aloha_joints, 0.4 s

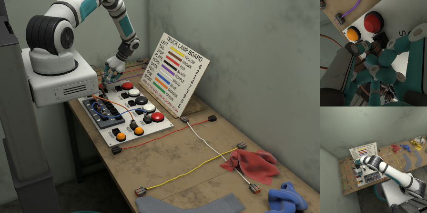R joints -42 73 73 33 60 105, 377 443 72, -55 14 -82, 0 -99 -17, 15, tips 0 -22 152, 25 -8 108, -4 -5 133, -6 16 144, 20 7 93. Torso joints 876. Base. Camera -124 -1027 894, 41 73 -54, 87 -49 1
[-0.729, 1.267, 1.272, 0.575, 1.052, 1.839, 0.09, 0.000, -0.022, 0.152, 0.025, -0.008, 0.108, -0.004, -0.005, 0.133, -0.006, 0.016, 0.144, 0.020, 0.007, 0.093, 0.876, 0.000, 0.000, 0.000]

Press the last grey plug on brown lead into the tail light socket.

[-0.732, 1.286, 1.270, 0.587, 1.032, 1.823, 0.00, 0.000, -0.002, 0.142, 0.026, -0.008, 0.109, -0.004, -0.005, 0.133, -0.001, -0.002, 0.134, 0.019, 0.007, 0.094, 0.876, 0.000, 0.000, 0.000]
